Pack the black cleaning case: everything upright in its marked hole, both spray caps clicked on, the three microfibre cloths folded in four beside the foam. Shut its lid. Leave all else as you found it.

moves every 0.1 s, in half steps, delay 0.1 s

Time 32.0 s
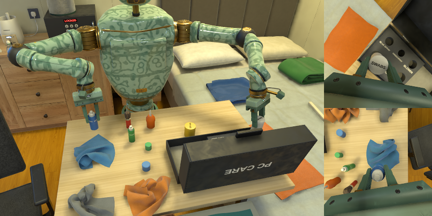C536 R428663454509597476407500464033e354606491 L603670455516597481425499433045e599605537

L500522500
L499516502
L499510502
hold
hold
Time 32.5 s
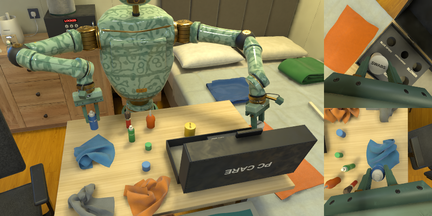C536 R428663454509597476407500464033e355606491 L603676455517597481425499434045e599608537

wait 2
L501502502
L501504504
L501508504
L499510504
L499510504
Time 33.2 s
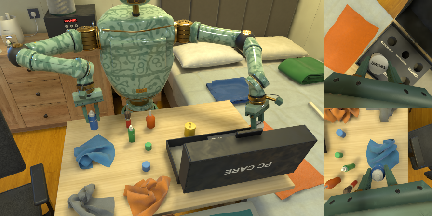C536 R428663454509597476407500464033e355606491 L603677456517597481425499433045e599608537

L499510502
L500510500
L500508500
L499508502
L499510502
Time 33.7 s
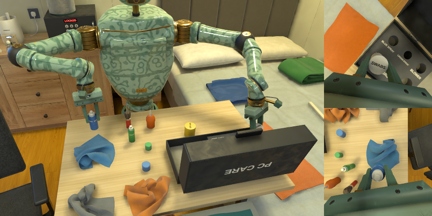C536 R428663454509597476407500464033e355606491 L603680456517597481425499433045e599609537

L499510502
L500510500
L500510500
L499510502
L499510502
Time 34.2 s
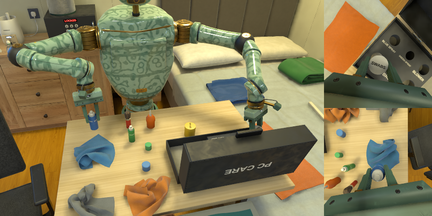C536 R428663454509597476407500464033e355606491 L603684456517597481425499433045e599611536

L500510500
L500510500
L499508502
L499508502
L499512502
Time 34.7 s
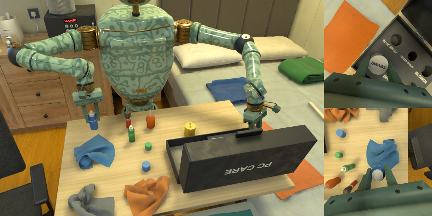C536 R428663454509597476407500464033e355606491 L603686456517597480425500434045e598612536

L500500500
hold
hold
hold
hold
L499498502
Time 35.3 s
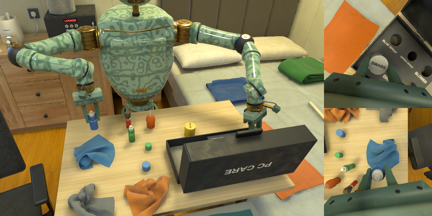C536 R428663454509597476407500464033e355606491 L603686456517597480425500434045e598612536

L499500502500500500517
hold
hold
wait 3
L499492502
L499482502
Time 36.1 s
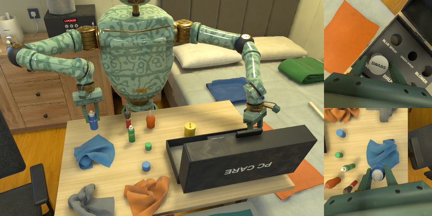C536 R428663454509597476407500464033e355606491 L603686456517597480425500434062e598612536

L499468502
L498458501
L491452503500502500500
L479452506500506500504
L461462511500510500500
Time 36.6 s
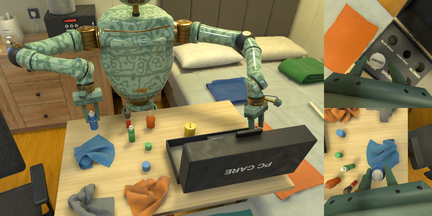C536 R428663454509597476407500464033e355606491 L602678456517597480425499434062e599608538

L443474516500514500505
L429482520500516500500
L423486520500518500504
L418490521502520501500
L418490521502520501504
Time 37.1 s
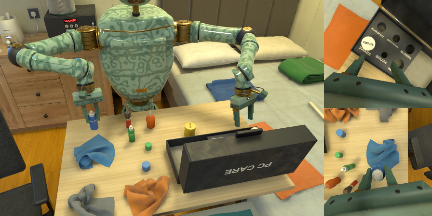C536 R428663454509597476407500464033e355606491 L586670460514596478417500445075e600605540

L418492523500520500500
L418496523500520500500
L420504524502520501500
L419510526502520501500
L421516526500520500500
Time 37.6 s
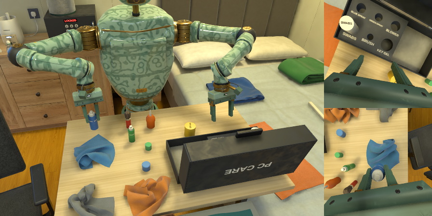C536 R428663454509597476407500464033e355606491 L563669466510597476408500462079e599604537

L422520524500520500500
L423522525499520502500
L426524523499522502500
L435526520500518500500
L445528517502514501500
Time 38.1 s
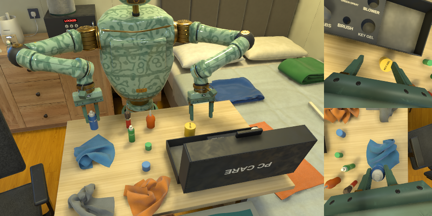C536 R428663454509597476407500464033e355606491 L542675472505596474402500480079e595606530

L464532510502510501500
L482536505
L491540502499502502500
L496540501
L498536499
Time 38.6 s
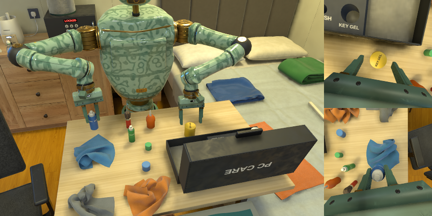C536 R428663454509597476407500464033e355606491 L533685474503597475401500488079e591611524

L499530498
L498520499
L498512499
L500506500
hold
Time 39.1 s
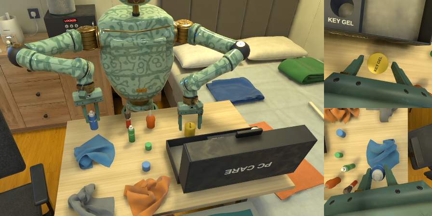C536 R428663454509597476407500464033e355606491 L532692474503597475401500488079e590615523

hold
hold
L499498502500500500494
hold
L500500500498500499494
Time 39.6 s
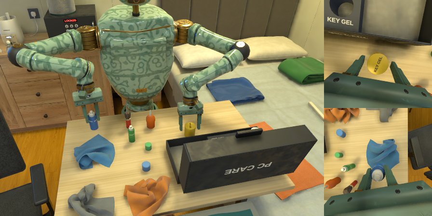C536 R428663454509597476407500464033e355606491 L532692474503597475401500488073e590615523

hold
L499498502500500500494
L499498502
L500498500500500500494
hold
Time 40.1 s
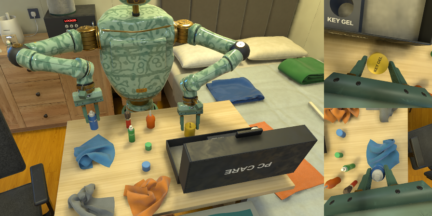C536 R428663454509597476407500464033e355606491 L532692474503597474401500488055e590615523

L500500500500500500494
hold
L501500502500500500494
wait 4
L500490500
L500480500
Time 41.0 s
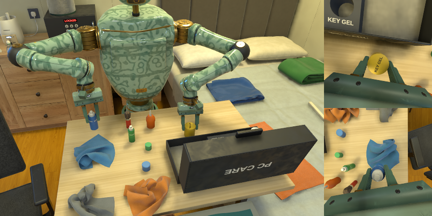C536 R428663454509597476407500464033e355606491 L533692474503597474401500488052e590615523

L500460500
L500444500
L505438497500498500500
L514440490500496500500
L525454480500492500500
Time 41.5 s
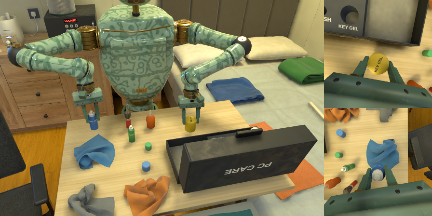C536 R428663454509597476407500464033e355606491 L534679473503597474401500487052e592608525

L533470473500488500500
L540482464500484500500
L545490461500482500500
L547494462500484500500
L550492461498484499500
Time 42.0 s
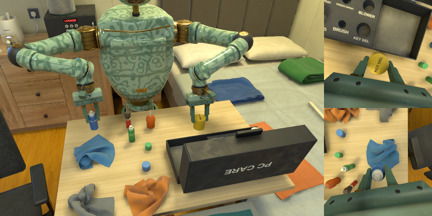C536 R428663454509597476407500464033e354606491 L543674465506597475403500476052e593606526

L550492461498484499500
L548492460500484500500
L545494463501484498500
L542498467499484498500
L533504473498488499500
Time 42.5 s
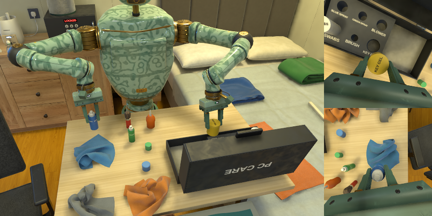C536 R428663454509597476407500464033e354606491 L556672454510597477408500461052e592605525

L525512478498494499500
L517518486500496500500
L511522491
L508522494
L505520497
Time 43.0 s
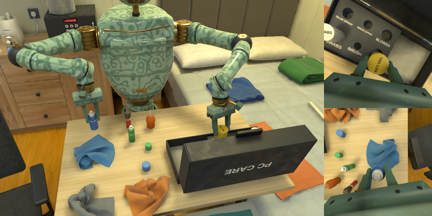C536 R428663454509597476407500464033e355606491 L563676449511597477411500455052e591608523

L503514497
L502508499
hold
hold
hold
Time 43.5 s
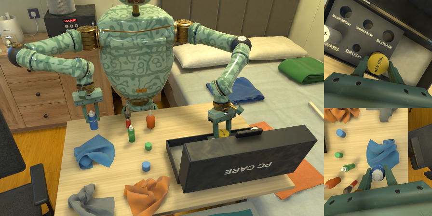C536 R428663454509597476407500464033e355606491 L564680448511597477411500455052e591610523

L500500500
L500502500
L502504501
L502506501
L502508501
L500508500
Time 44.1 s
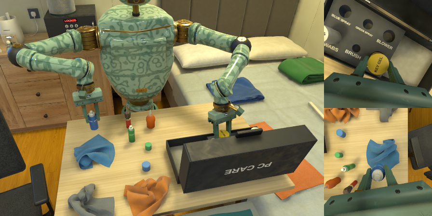C536 R428663454509597476407500464033e355606491 L564682448511597477411500455052e591610523

L499510502
L499510502
L499510502
L499508502
L500508500
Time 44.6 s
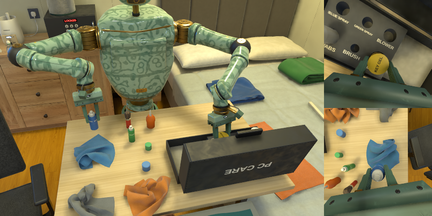C536 R428663454509597476407500464033e355606491 L564685448511597477411500455052e590612522

L500510500
L499510502
L501508502
L501508502
L500510500
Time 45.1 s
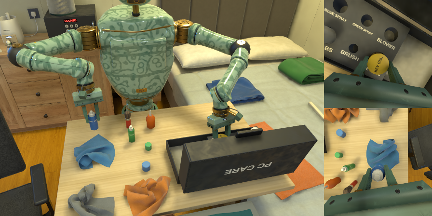C536 R428663454509597476407500464033e355606491 L564688448511597477411500455052e590613522

L500510500
L500508500
L499508502
L499510502
L500498500500500500500
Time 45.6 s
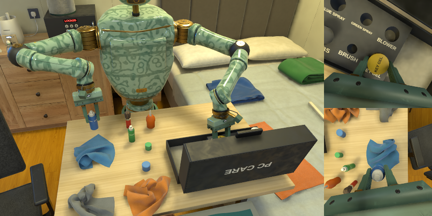C536 R428663455509597476407500464033e354606491 L565690448512597477411500455052e589615522

L499498502
hold
hold
hold
hold
L499500502500500500516
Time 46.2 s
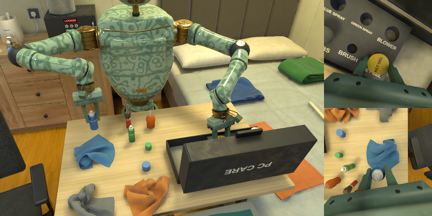C536 R428663454509597476407500464033e355606491 L564690448512597477411500455052e590615522

hold
hold
hold
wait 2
L500490500
L499482502
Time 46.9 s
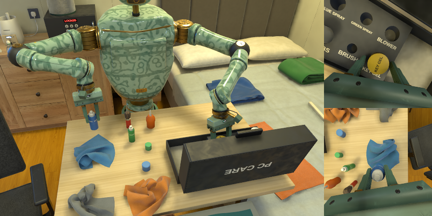C536 R428663454509597476407500464033e355606491 L564690448512597477411500455068e590615522

L499468502
L499454502
L492446506500502500500
L482446511500506500500
L464458522500510500500
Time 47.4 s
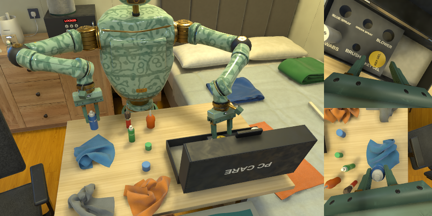C536 R428663454509597476407500464033e355606491 L563679449511597477410500456068e591610523

L448472532500514500500
L435480541500516500500
L428484545500520500500
L425488546502520501500
L423490548502520501500
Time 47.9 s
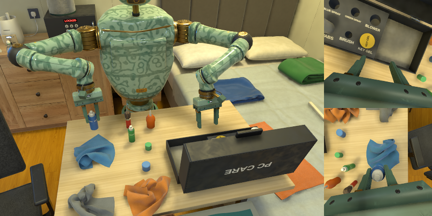C536 R428663454509597476407500464033e355606491 L547672458508596475404500470068e591605524

L423490548500522500500
L422488550500522500500
L423488548502520501500
L423488548502520501500
L423488548501520502500
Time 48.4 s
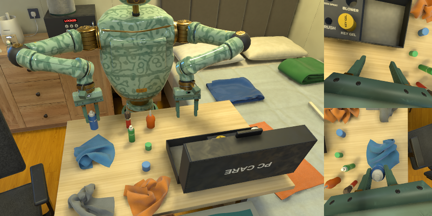C536 R428663454509597476407500464033e355606491 L525669471503597474401500490068e587603519

L423488548499522502503
L425490548500520500500
L425492548502520501500
L427500541502518501500
L433510534500512500500
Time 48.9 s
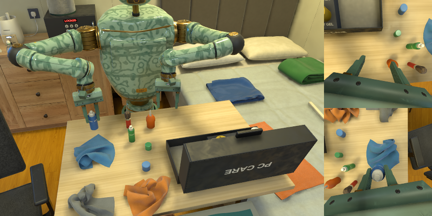C536 R428663454509597476407500464033e355606491 L504667484498597474400500509071e577601510

L440522526500508500500
L446532519
L454540513
L462542509
L473542506e474538488
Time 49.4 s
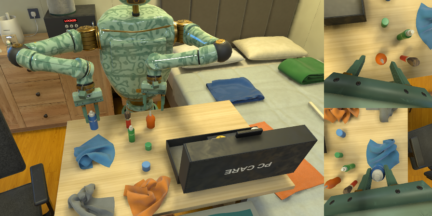C536 R428663454509597476407500464033e355606491 L489675489497597475401501514071e562605500

L484544504
L493544502
L498542501
L500538500
L500532500
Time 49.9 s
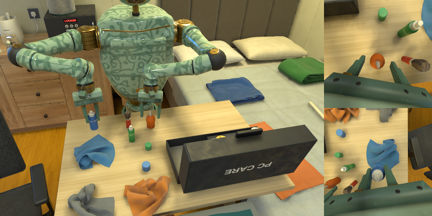C536 R428663454509597476407500464033e355605491 L486687489497597475401500514071e557614498

L499522502
L499514502
L500506500
hold
hold
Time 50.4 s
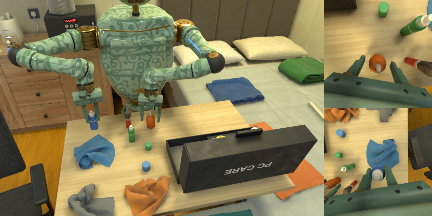C536 R428663454509597476407500464033e355605491 L486692489497597475401500514071e557617498

L499498502500500500496
hold
L500500500500500500496
hold
L499500502500500500496
L499498502
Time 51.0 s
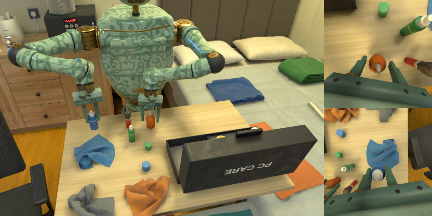C536 R428663454509597476407500464033e355605491 L486692489497597475401500514063e557617498

L499498502500500500496
hold
L502500501499500502496
hold
L500498500500500500496
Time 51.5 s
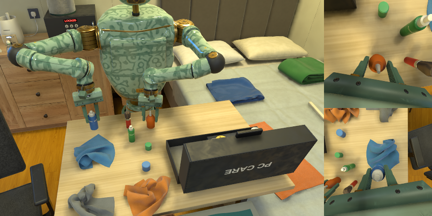C536 R428663454509597476407500464033e355605491 L485692489496597475401500514051e557618498

hold
L499500502500500500496
hold
L502500501500500500496
hold
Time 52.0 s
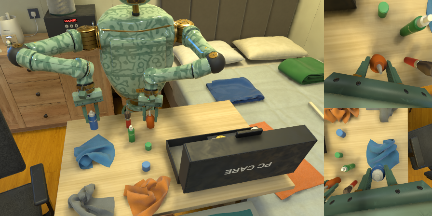C536 R428663454509597476407500464033e355605491 L485692489496597475401499514044e557617498

L500500500500500500496
hold
L499500502501500498496
L499500502501500498505
hold
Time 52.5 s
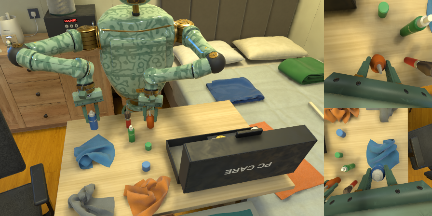C536 R428663454509597476407500464033e355605491 L485692489496597475401500514040e557617498

L502498501500500500505
L502490501
R502496501 L500478500500500500505
R506496502 L500460500
R507496504 L504446499500498500505
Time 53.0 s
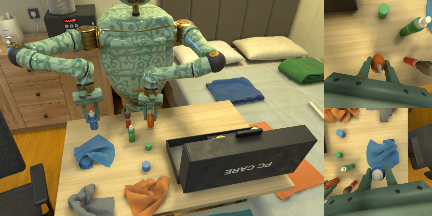C536 R428663454509597476407500464033e355605491 L486690489496597475401500514036e557616498

R507494504 L517440491500496500500
R508494502 L531442482500492500500e536468513
R510494503 L550452473500486500505
R510494503 L563464465500482500500
R511492503 L569468460498480499500
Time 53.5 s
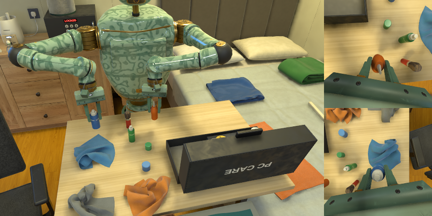C536 R430662455509597476407500464033e356605489 L493675485498597475400500508034e565607501

R513494504 L570472461498478499500
R517496505500498500500 L573474459500478500500
R525496506500494500500 L574474458500480500500
R540496512500492500500 L573474459500478500500
R550496515500490500500 L573474459501478498500
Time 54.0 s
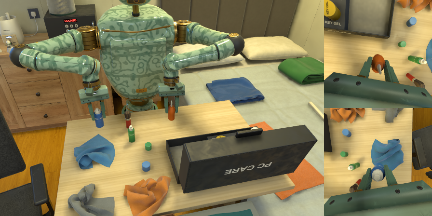C536 R435661456509597476408500462033e359604487 L513667474502597475401499488033e579602511

R557498517500488500500 L571476459501480498500
R563498519500486500500 L565482459500482500500
R567500520501484498500 L559490457498484499500
R567500520501484498500 L553496456498484499500
R565498520500486500500 L547500454500486500500
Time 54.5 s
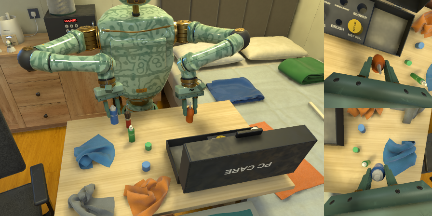C536 R451661461512597478413500451033e372604478 L531662463507597476405500470033e586599518

R567498520500486500500 L547502456500488500500
R569500521498484499500 L547504456498488499500
R567500520499484498500 L545504455498486499500
R564498522501486498500 L545504455499486498500
R564498522500486500500 L545504455501488498500
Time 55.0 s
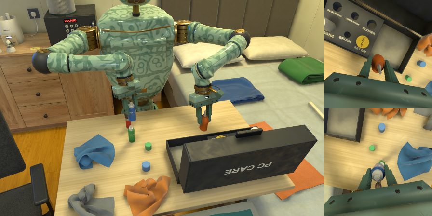C536 R469661467515597479421499439033e389603471 L545664450510597477409499458033e586600518

R565500520500486500500 L545504455500488500500
R565504520500486500500 L545502455498488499500
R561512519501488498500 L545502455498488499500
R555520517501490498500e551522497 L544504457498488499500
R548532513e549530498 L540506458498488499500
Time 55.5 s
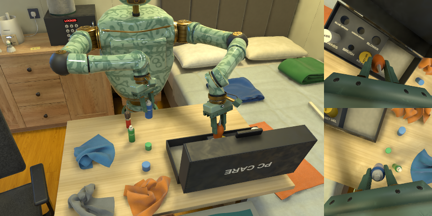C536 R487662472517597482429500429033e407603469 L558665438513597479415500447033e582602514

R543540509498498499500 L536508463500490500500
R535544509 L527516473500494500500
R527544506 L517520480498496499500
R515546505 L510524488
R510544503 L507528492
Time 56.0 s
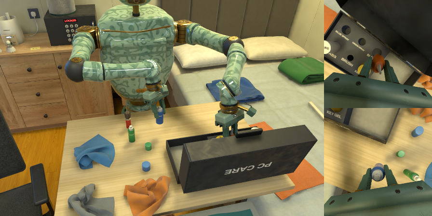C536 R499675475518597482431499427033e419613469 L567670428515597480420500440033e577606509

R504542501 L507530492
R501540502 L506528494
R499536502 L506524495
R499530502 L503522497
R499522502e499522504 L501514496
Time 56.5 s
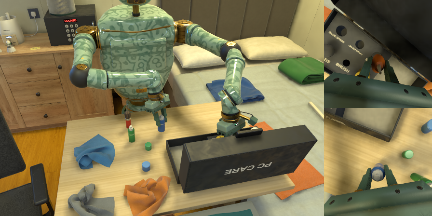C536 R499685475518597482431500428033e420618470 L569677426515597480420500440033e575610507

R500512500 L501508498
R498504499
L499500502
hold
hold
hold
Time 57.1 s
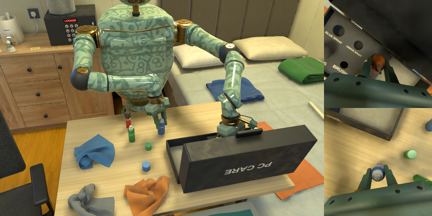C536 R499689475518597482431500428033e420621470 L569680426515597480420500440033e574612507

hold
hold
R499496502
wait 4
L499502502
L499506502
L502508501
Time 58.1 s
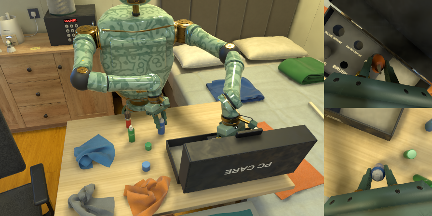C536 R499689475518597482431500428033e420621470 L569680426515597480420500440033e574612507

L502508501
L499510502
L499510502
L499510502
L500508500
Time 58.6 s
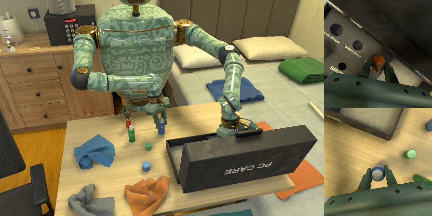C536 R499689475518597482431500428033e420621470 L569683426515597480420500440033e574614507

L500508500
L498508501
L498510501
L499510502
L499510502
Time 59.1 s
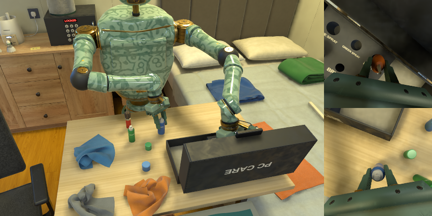C536 R499689475518597482431500428033e420621470 L569686426515597480420500440033e573615506

L500510500
L500510500
L499508502
L499508502
L500508500
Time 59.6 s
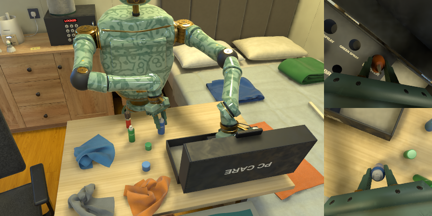C536 R499689475518597482431500428033e420621470 L569689426515597480420500440033e572617506

L500510500
L500498500
L499498502
hold
hold
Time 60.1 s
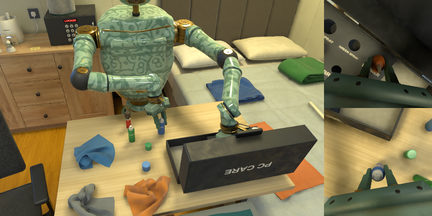C536 R499689475518597482431500428033e420621470 L569690426515597480420500440033e572617506

hold
hold
L500500500500500500527
hold
hold
hold
